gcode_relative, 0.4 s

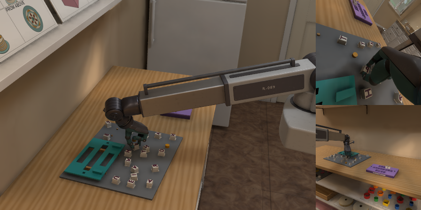R 680 216 831, 0 0 -100, -55 -83 0, 2, tips 15 31 122, 16 63 122, 7 32 75, -8 28 69, -16 30 59. Base. Camera 109 1528 1753, 31 -83 -46, -93 -37 5

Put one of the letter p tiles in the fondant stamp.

G91 G1 X-0.3 Y-0.7 Z3.2 A0.0 B0.0 C0.0 S0.0
M100 (middle) 0.1 0.3 -2.0
M100 (ring) 0.1 0.2 -2.4
M100 (little) -0.6 0.8 -1.7
